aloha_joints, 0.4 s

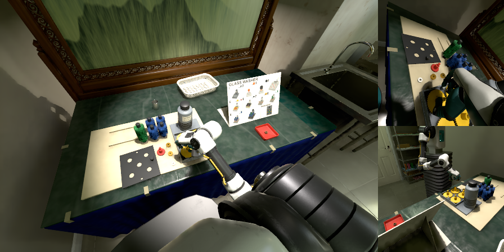R joints -6 17 124 31 -81 -20, 388 -225 120, 0 0 -100, 85 53 0, 17, tips 17 25 107, 17 69 108, 6 44 74, -10 40 66, -21 39 59. Torso joints 396. Base. Head -31 49. Camera 63 -41 745, 55 -34 -76, -52 -85 1
[-0.096, 0.290, 2.163, 0.549, -1.421, -0.345, 0.17, 0.017, 0.025, 0.107, 0.017, 0.069, 0.108, 0.006, 0.044, 0.074, -0.010, 0.040, 0.066, -0.021, 0.039, 0.059, 0.396, 0.000, 0.000, 0.000, -0.550, 0.851]

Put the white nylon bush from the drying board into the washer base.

[-0.100, 0.303, 2.161, 0.559, -1.411, -0.340, 0.17, 0.018, 0.025, 0.106, 0.017, 0.069, 0.107, 0.006, 0.044, 0.074, -0.010, 0.040, 0.066, -0.021, 0.039, 0.059, 0.396, 0.016, 0.063, -0.002, -0.548, 0.850]
